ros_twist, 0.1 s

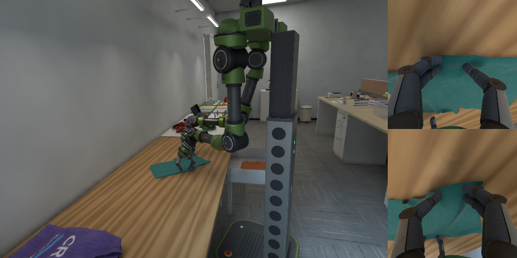R 545 -84 816, -4 3 -100, -59 -81 0, 38, tips 0 -28 145, 12 27 147, -12 27 147. L 433 126 798, 6 -4 -100, 68 73 1, 39, tips 0 29 145, 12 -27 147, -12 -27 146. Base. Camera -282 1171 1411, 50 -82 -27, -86 -50 -6

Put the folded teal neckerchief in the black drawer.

right_twist: {linear: {x: 0.030, y: 0.049, z: 0.056}, angular: {x: 0.01, y: 0.01, z: 0.09}}
right_gripper: {position: 0.038}
right_thumb: {thumb_x: 0.000, thumb_y: 0.000, thumb_z: 0.000}
right_index: {index_x: 0.000, index_y: 0.000, index_z: 0.000}
right_middle: {middle_x: 0.000, middle_y: 0.000, middle_z: 0.000}
left_twist: {linear: {x: 0.000, y: 0.000, z: 0.000}, angular: {x: 0.00, y: 0.00, z: 0.00}}
left_gripper: {position: 0.041}
left_thumb: {thumb_x: 0.000, thumb_y: 0.000, thumb_z: 0.000}
left_index: {index_x: 0.000, index_y: 0.000, index_z: 0.000}
left_middle: {middle_x: 0.000, middle_y: 0.000, middle_z: 0.000}
cmd_vel: {linear: {x: 0.000, y: 0.000}, angular: {z: 0.00}}
